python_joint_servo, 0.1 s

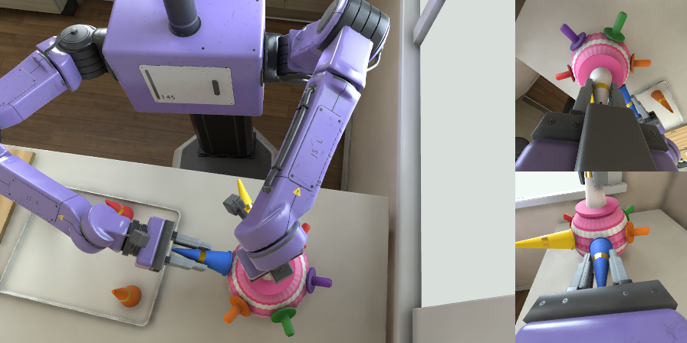R joints 100 41 79 105 135 27 -61, 509 62 129, 15 92 -37, 99 -13 7, 31. L joints 156 15 25 82 5 -96 82, 529 198 217, 2 1 -100, 52 -85 0, 33. Torso joints 666. Base. Camera 642 190 927, -38 -3 -93, -5 100 -1
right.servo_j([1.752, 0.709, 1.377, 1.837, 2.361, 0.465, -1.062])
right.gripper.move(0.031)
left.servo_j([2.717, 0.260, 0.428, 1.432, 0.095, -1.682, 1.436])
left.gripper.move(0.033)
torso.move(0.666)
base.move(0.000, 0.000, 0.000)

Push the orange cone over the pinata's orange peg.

right.servo_j([1.746, 0.690, 1.377, 1.823, 2.361, 0.457, -1.060])
right.gripper.move(0.056)
left.servo_j([2.704, 0.262, 0.428, 1.438, 0.096, -1.677, 1.430])
left.gripper.move(0.023)
